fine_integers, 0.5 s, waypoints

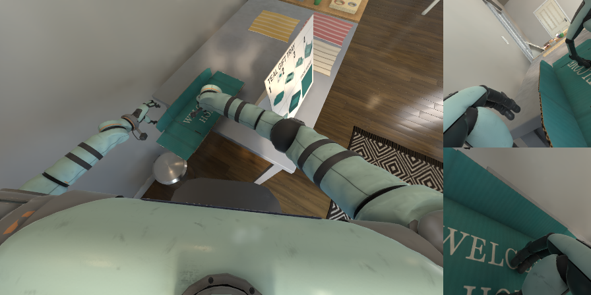R 520 144 815, 1 1 -100, 86 51 1, 37, tips 13 14 104, 18 64 105, 3 64 105. L 454 345 843, 43 -22 -88, -89 8 -45, 58, tips 13 -6 104, 18 -77 106, 3 -76 105. Base. Head 6 63. Camera 88 7 1400, 39 4 -92, 10 -100 -1
52043,14395,81472,15560,27266,120,3727,1252,1439,10404,1776,6425,10521,325,6427,10514,45442,34472,84307,-18885,21720,-6890,5806,1286,-604,10450,1763,-7743,10556,334,-7599,10521,0,0,0,992,10996

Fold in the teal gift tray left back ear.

52022,14285,80610,15612,27273,49,2211,1452,1841,10410,1791,6457,10569,426,6424,10515,44248,33898,83409,-16154,21710,-7722,4304,1286,-1341,10451,1759,-6967,10555,337,-6654,10524,0,1,1,991,10992
